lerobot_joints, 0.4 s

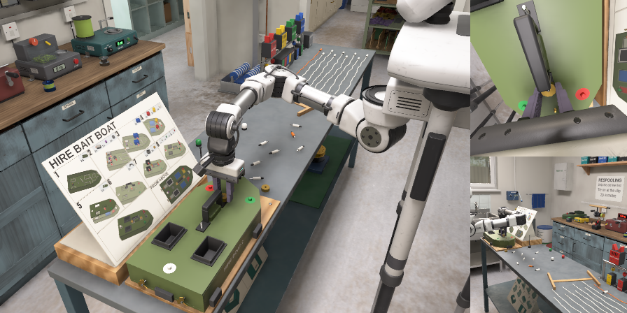R joints 19 98 -84 113 -80 92 6, 591 278 99, 0 0 -100, 100 -1 0, 27. Torso joints 630. Base. Camera 164 1028 790, 39 -74 -55, -89 -45 -2
{"j1.pos": 19.0, "j2.pos": 98.1, "j3.pos": -84.3, "j4.pos": 113.5, "j5.pos": -80.2, "j6.pos": 92.1, "j7.pos": 5.9, "grip.pos": 24, "t1.pos": 629.6, "forward.pos": 0.0, "left.pos": 0.0, "turn_left.pos": 0.0}

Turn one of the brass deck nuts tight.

{"j1.pos": 19.2, "j2.pos": 100.7, "j3.pos": -85.8, "j4.pos": 113.6, "j5.pos": -78.3, "j6.pos": 89.5, "j7.pos": 42.0, "grip.pos": 38, "t1.pos": 629.6, "forward.pos": 0.0, "left.pos": -0.1, "turn_left.pos": 0.0}
